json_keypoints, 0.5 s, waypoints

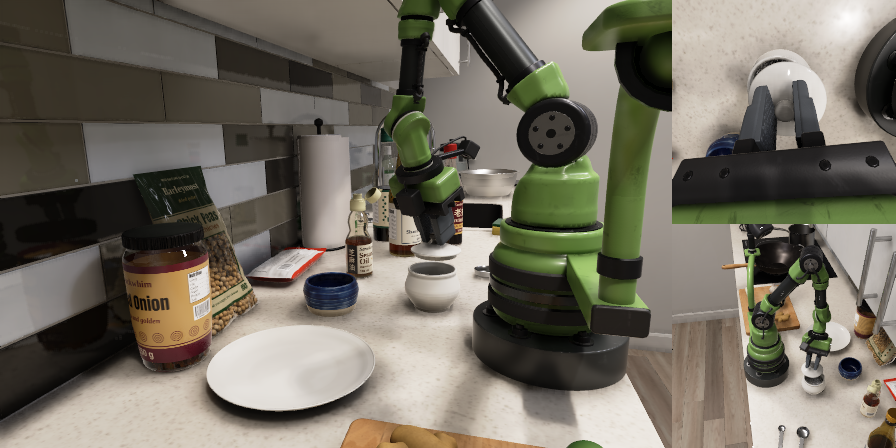R 150 -114 129, -20 -34 -92, -86 51 0, 19. Camera 64 587 286, 34 -92 -20, -94 -33 -4
{"arm": {"points": [174.5, -72.5, 239.0, 166.9, -123.5, 128.9, 133.6, -104.0, 128.9]}}

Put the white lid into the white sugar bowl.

{"arm": {"points": [176.6, -77.9, 232.2, 161.3, -124.5, 122.2, 144.0, -114.5, 122.2]}}
